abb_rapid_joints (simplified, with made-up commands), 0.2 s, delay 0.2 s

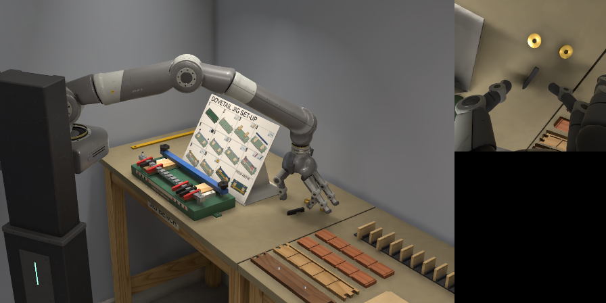R joints 65 71 -2 49 -15 72 12, 372 -669 58, 3 2 -100, -17 -99 -3, 75, tips 0 -50 176, 30 125 157, 0 48 178, -30 124 157. Torso joints 881. Base. Camera -1443 -1157 1053, 85 35 -40, 38 -92 0
MoveAbsJ [64.8,70.9,-2.2,48.8,-15.2,71.5,12.2], v10, fine, tool0;
g_MoveTo 74.6;
Set_thumb [0.0,-50.1,176.0];
Set_index [30.3,124.6,157.1];
Set_middle [0.0,47.8,178.4];
Set_ring [-30.3,124.5,157.1];
Set_torso [880.7];
Set_base [0.0,0.0,0.0];

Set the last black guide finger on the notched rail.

MoveAbsJ [60.8,71.1,-11.2,49.2,-6.3,71.8,51.6], v200, fine, tool0;
g_MoveTo 75.7;
Set_thumb [0.0,-51.1,175.8];
Set_index [30.3,124.9,157.3];
Set_middle [0.0,48.1,178.4];
Set_ring [-30.3,124.8,157.4];
